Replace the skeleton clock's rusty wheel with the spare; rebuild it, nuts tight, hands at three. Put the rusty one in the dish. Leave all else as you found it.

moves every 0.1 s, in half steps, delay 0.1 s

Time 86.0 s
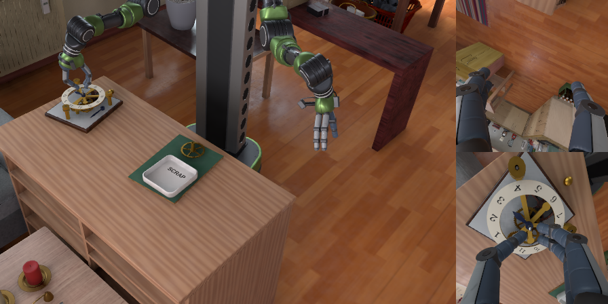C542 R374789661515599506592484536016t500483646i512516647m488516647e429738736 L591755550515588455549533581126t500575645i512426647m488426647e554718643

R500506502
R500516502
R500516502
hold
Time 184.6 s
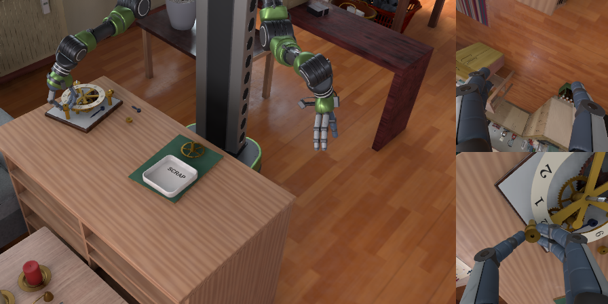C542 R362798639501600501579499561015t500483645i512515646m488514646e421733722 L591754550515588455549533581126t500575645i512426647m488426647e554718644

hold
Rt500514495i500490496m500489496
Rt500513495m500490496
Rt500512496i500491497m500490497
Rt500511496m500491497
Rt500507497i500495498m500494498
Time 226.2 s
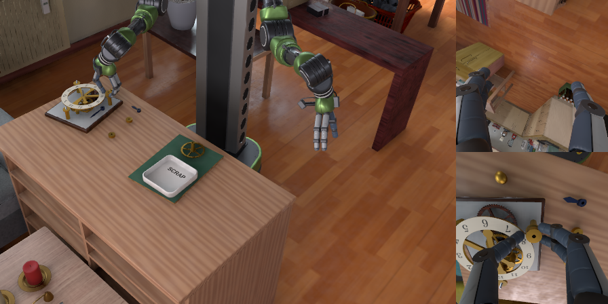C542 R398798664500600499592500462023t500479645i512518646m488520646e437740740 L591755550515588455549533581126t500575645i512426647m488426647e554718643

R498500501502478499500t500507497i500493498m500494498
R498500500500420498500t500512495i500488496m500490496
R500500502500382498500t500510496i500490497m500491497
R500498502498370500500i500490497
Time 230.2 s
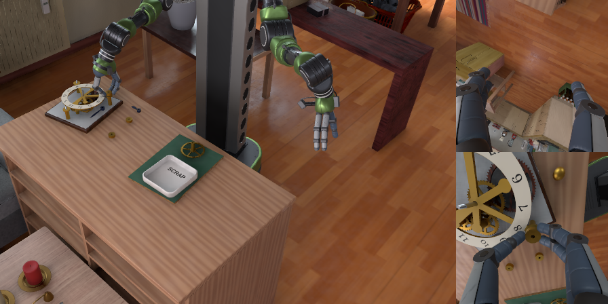C542 R398798664501600500581499559020t500481644i512517646m488518646e442741756 L591755550515588455549533581126t500575645i512426647m488426647e554718643

R497498503500632502500
R498498501500634502500t500500501i500498500m500499500
R500498502500634502500t500502501i500496500m500496500
R500498502500632500500t500503501
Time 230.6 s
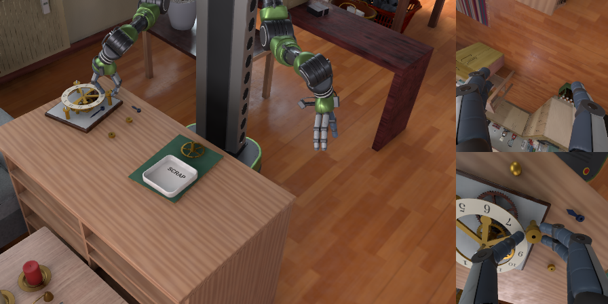C542 R398798664500600499598500482024t500479645i512520646m488521646e439740746 L591755550515588455549533581126t500575645i512426647m488426647e554718643

R499498504502596500500t500504500i500501500m500496500
R498498501502548499500t500502499i500498499m500499499
R498500501500478498500t500507497i500494498m500494498
R500500502500420498500t500511494i500489496m500490496
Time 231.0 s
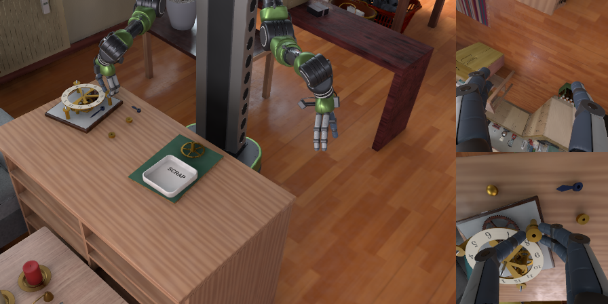C542 R398798664499600500577500436020t500482645i512518646m488519647e436739736 L591755550515588455549533581126t500575645i512426647m488426647e554718643

R500500502500382498500t500508497i500491498m500492498
R500498502500370500500t500509497i500490497m500491498
R500498502500366500500t500511496i500490497m500490497
R500498502498366500500t500513495i500489496m500489496
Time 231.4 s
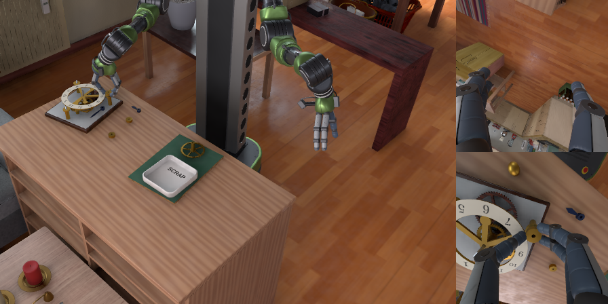C542 R398798664501600501600499500016t500483644i512516646m488517646e439740745 L591755550515588455549533581126t500575645i512426647m488426647e554718644

R500500502498368500500i500489496
R500498502498374500500
R500498502498404501500t500506498i500495499m500495499
R499498504496446501500t500499500i500501500m500501500
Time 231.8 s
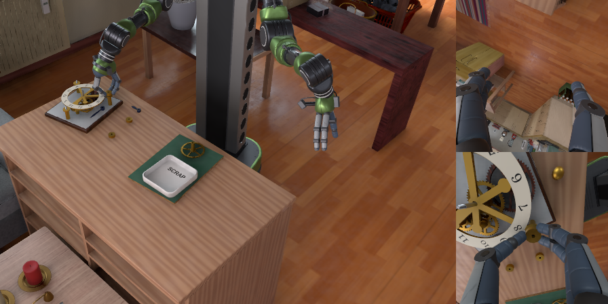C542 R398798663501600502570498571015t500483644i512515646m488517646e441741755 L591755550515588455549533581126t500575645i512426647m488426647e554718643

R499498504498506501500t500498500i500502500m500502500
R499500506498562500500t500497500i500503500m500503500
R497500503500602500500t500497500i500504500m500504500
R497500503498624500500
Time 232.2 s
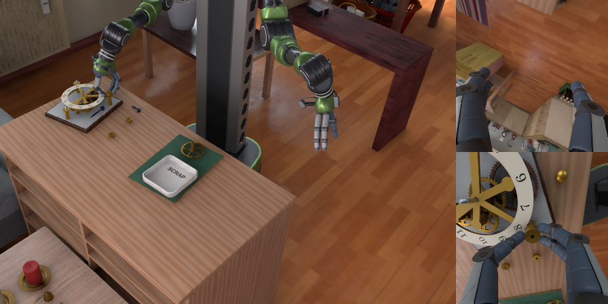C542 R398798664500600501571499571020t500480644i512517646m488519646e442741756 L591755550515588455549533581126t500575645i512426647m488426647e554718643

R498498501500632502500t500498500
R500498502500634502500i500503500
R500496502500634502500t500502501i500496500m500496500
R500498502500634500500
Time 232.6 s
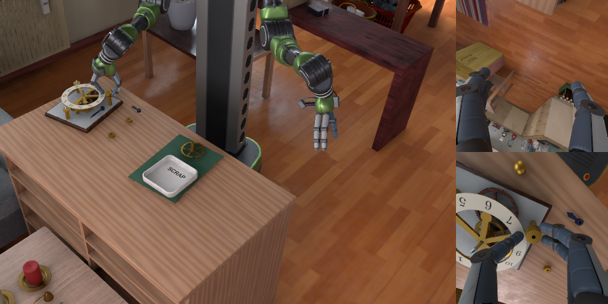C542 R398798664501600500599499490027t500478644i512521646m488522646e439741747 L591755550515588455549533581126t500575645i512426647m488426647e554718643

R499498504500612500500t500503501
R499498504502568500500t500499500i500501500m500501500
R500498502500506498500t500503499i500498499m500497499
R500500502500442498500t500509497i500493498m500492498
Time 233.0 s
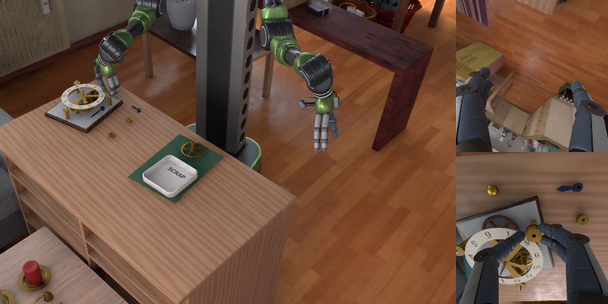C542 R398798664499600500577500436023t500480645i512518646m488521647e436739737 L591755550515588455549533581126t500575645i512426647m488426647e554718643

R498500501500396498500t500515494i500488496m500488496
R500500502500372500500t500514494i500488496m500489496
R500500502500366500500t500514495i500487496m500487496
R500498502500364500500t500513495
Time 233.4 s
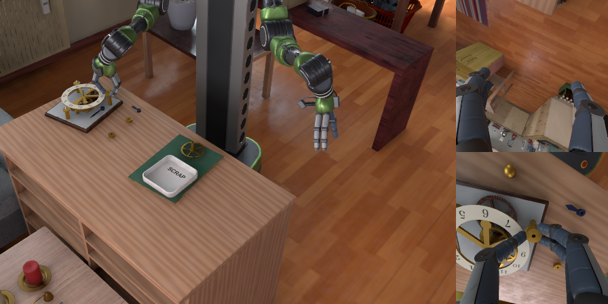C542 R398798664501600500600499491016t500484644i512516646m488518646e438740744 L591755550515588455549533581126t500575645i512426647m488426647e554718644

R500498502498368500500m500488496
R500500502498372500500
R500498502496388501500
R500498502496426501500
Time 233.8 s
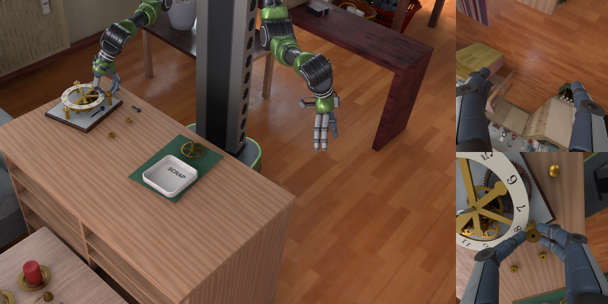C542 R398798663501600502575498566016t500483644i512515646m488517646e441741754 L591755550515588455549533581126t500575645i512426647m488426647e554718643

hold
hold
hold
hold
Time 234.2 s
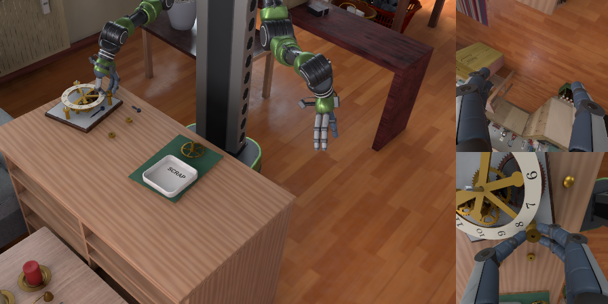C542 R398798663500600500558500581016t500483644i512515646m488517646e442741757 L591755550515588455549533581126t500575645i512426647m488426647e554718643

Rt500509497i500493498m500492498
R499498504500508500500t500502499i500498499m500498499
R499500506500544500500t500499500i500501500m500501500
R499500506500584500500t500498500i500502500m500502500
R497500503500614500500t500497500i500504500m500504500
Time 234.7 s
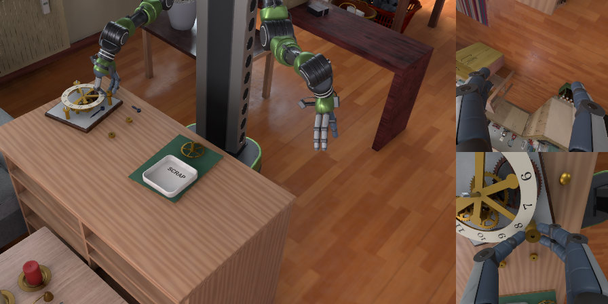C542 R398798663500600500565499576018t500482644i512516646m488518646e442741757 L591755550515588455549533581126t500575645i512426647m488426647e554718643

R497498503500626500500t500497500i500505500m500504500
R498498501500632502500
R500498502500634502500t500500501i500498500m500498500
R500498502500634502500t500503501i500496500m500496500
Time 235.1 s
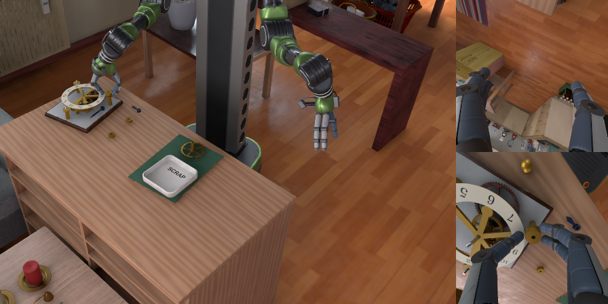C542 R398798664501600500599499513026t500478645i512520646m488522646e440741749 L591755550515588455549533581126t500575645i512426647m488426647e554718643

R500498502500630500500
R500498502502596500500t500504500i500501500m500496500
R498498501502546500500t500502499i500498500m500498500
R498498501502478499500t500507497i500494498m500494498
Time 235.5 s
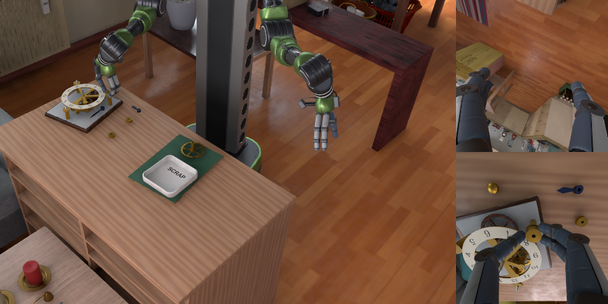C542 R398798664500600500578500437020t500482645i512518646m488519647e436739737 L591755550515588455549533581126t500575645i512426647m488426647e554718643

R498500501500420498500t500512494i500489496m500490496
R500500502500384498500t500510496i500490497m500491497
R500498502498370500500t500510497i500490497m500491497
R500498502498366500500t500511496i500489497m500490497
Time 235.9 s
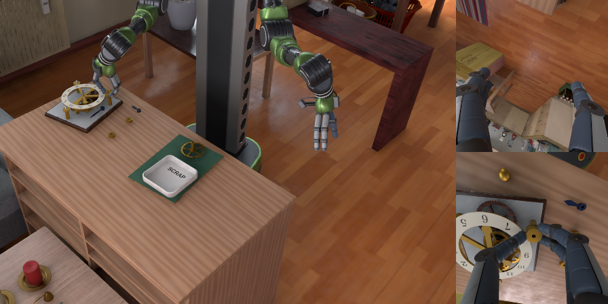C542 R398798664501600501598499479016t500484644i512517646m488518646e438740742 L591755550515588455549533581126t500575645i512426647m488426647e554718644

R500498502498366500500t500513495i500488496m500489496
R500498502500368500500t500514494m500488496
R501498502498374501500m500489497
R500498502498404501500t500507498i500495499m500495499
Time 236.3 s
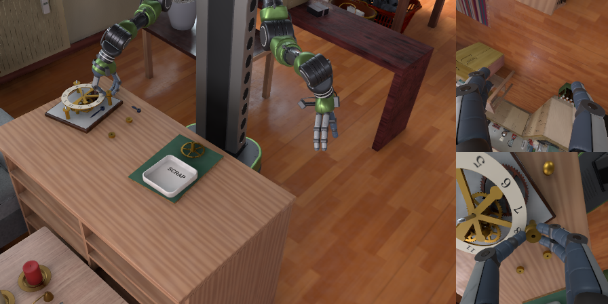C542 R398798663501600502582498557015t500484644i512516646m488517646e441741753 L591755550515588455549533581126t500575645i512426647m488426647e554718643

R499498504496448501500t500499500i500501500m500501500
R499498504498506500500t500498500i500502500m500502500
R499500506498562500500t500497500i500503500m500503500
R499500504500602500500t500497500i500504500m500504500
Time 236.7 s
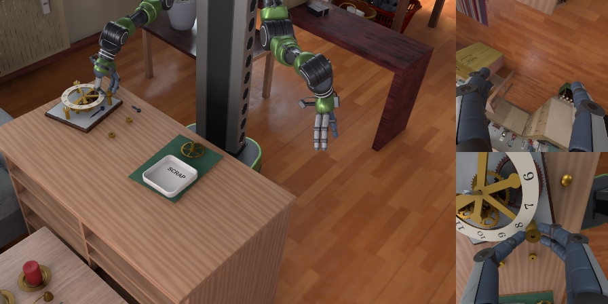C542 R398798663500600501566499575020t500481645i512517646m488519646e442741757 L591755550515588455549533581126t500575645i512426647m488426647e554718643

R497500503500624500500t500497500i500504500
R498498501500630502500
R498498501500634502500i500503500
R500498502500634502500t500503501i500495500m500495500
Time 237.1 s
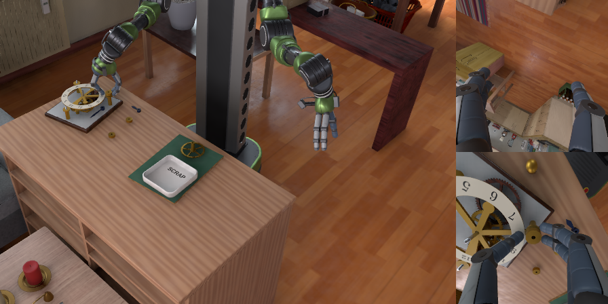C542 R398798664501600501598499521026t500478645i512521646m488522646e440741750 L590755550515588455549533581126t500575645i512426647m488426647e554718643

R500498502500634500500i500495500m500495500
R499498504500612500500t500503501
R499498504500568500500t500501500i500499500m500499500
R499498504500506500500t500505497i500496498m500496498
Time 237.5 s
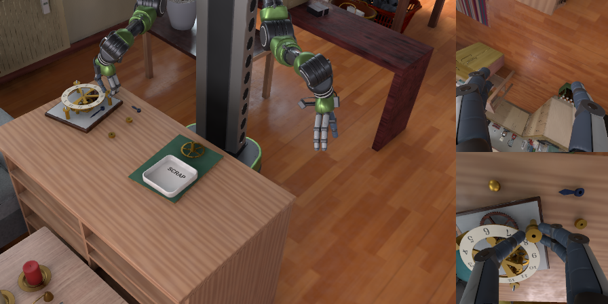C542 R398798664500600500580500439021t500481646i512518647m488520647e436739738 L591755550515588455549533581126t500575645i512426647m488426647e554718643

R500500502500442498500t500511495i500492496m500491496
R498500501500396498500t500514493i500488495m500487495
R498498500500372498500t500513495
R500498500500366500500i500489496m500488496
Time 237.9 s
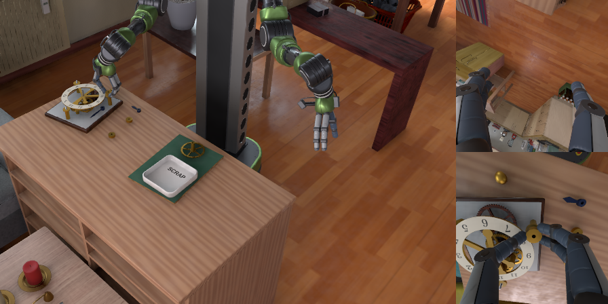C542 R398798664501600500596499471016t500484643i512517646m488518646e437740741 L591755550515588455549533581126t500575645i512426647m488426647e554718644

R500498500500366500500
R501498502498368500500
R501498502498372500500
R500498502496388501500
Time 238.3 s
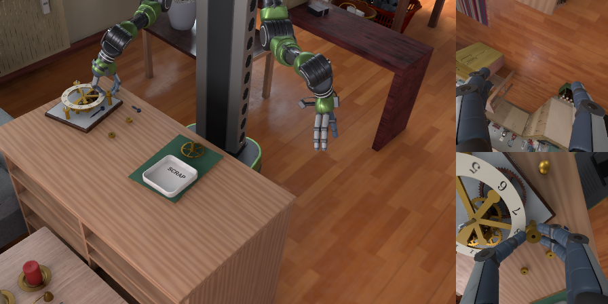C542 R398798663501600502586498551016t500483644i512516645m488517646e441741752 L591755550515588455549533581126t500575645i512426647m488426647e554718643

R500496502496428501500
hold
hold
hold
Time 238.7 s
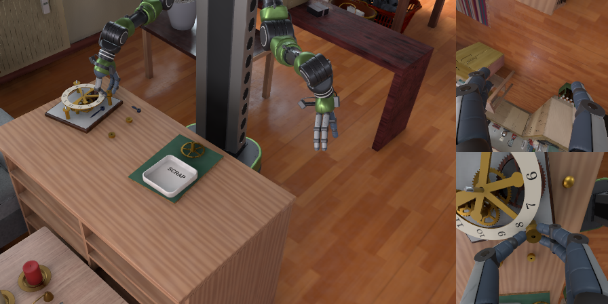C542 R398798663500600500558500581016t500483644i512516645m488517646e442741757 L591755550515588455549533581126t500575645i512426647m488426647e554718643

hold
Rt500509497i500494498m500493498
R499496504500508500500t500502500i500498500m500498500
R499498504500544500500t500499500i500501500m500501500
R499498506500582500500t500498500i500502500m500502500
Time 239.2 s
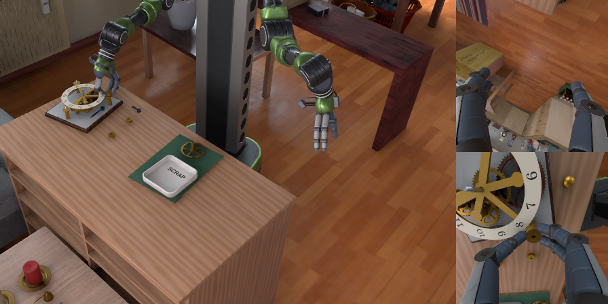C542 R398798663500600500559500580017t500483644i512516646m488518646e442741757 L591755550515588455549533581126t500575645i512426647m488426647e554718643

R499498504500612500500t500497499i500504499m500503499
R497498503500626500500i500504500m500503500
R498498501500632500500t500498500m500502500
R498498501500634502500t500499502i500500502m500499501
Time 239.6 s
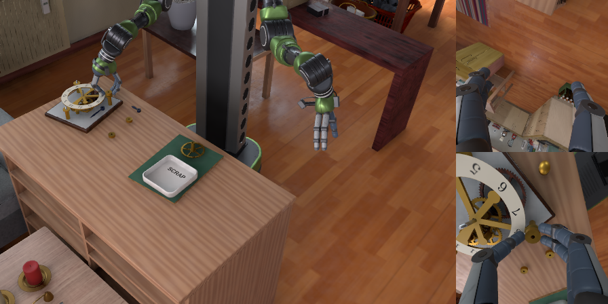C542 R398798664501600501594499533023t500479644i512519645m488521646e440741752 L591755550515588455549533581126t500575645i512426647m488426647e554718643

R500498502500634502500t500501502i500497501m500496501
R501500504500632500500t500503501
R501498504502596500500t500502500i500499500m500499500
R499498504502546500500t500503499i500497499m500498499
